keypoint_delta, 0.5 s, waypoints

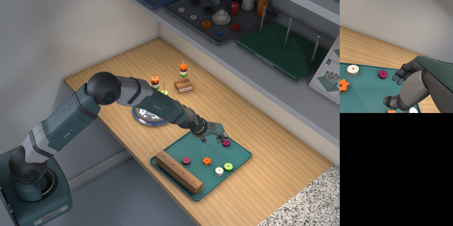R 157 1226 1110, -1 98 22, 99 -2 15, 39, tips 15 19 124, 21 73 125, 4 74 126. Camera 1316, 0 70 72, 100 1 0

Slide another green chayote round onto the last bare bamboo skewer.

R556542416514498520506499498t500499500i500500500m500500500
